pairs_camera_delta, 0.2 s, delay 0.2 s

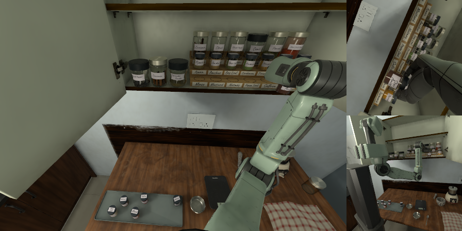R 437 -143 481, 83 -9 54, -50 -53 68, 25, tips 19 25 148, 20 85 150, 8 54 76, -13 52 68. Base. Head 24 38. Camera 1004, 0 -79 -62

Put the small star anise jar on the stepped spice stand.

position x=+41 y=-61 z=+14 rotation rx=+0.3 ry=-0.5 rz=-0.9 grip=-15 thumb thumb_x=+2 thumb_y=+26 thumb_z=-6 index index_x=+4 index_y=-26 index_z=-7 middle middle_x=+0 middle_y=+0 middle_z=+0 ring ring_x=+0 ring_y=+0 ring_z=+0 | base forward=+0 left=+0 turn_left=+0.0
